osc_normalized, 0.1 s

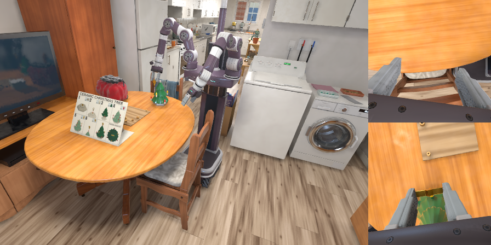R 194 -463 259, 43 5 -90, 10 -99 -1, 44. L 486 32 285, 2 -44 -90, -99 14 -9, 94. Base. Camera 1571 571 822, -77 -40 -50, -49 87 6

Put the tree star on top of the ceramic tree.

[-0.115, -0.001, 0.083, 0.000, 0.000, 0.000, 0.26, 0.000, 0.000, 0.000, 0.000, 0.000, 0.000, -1.00, 0.000, 0.000, 0.000]
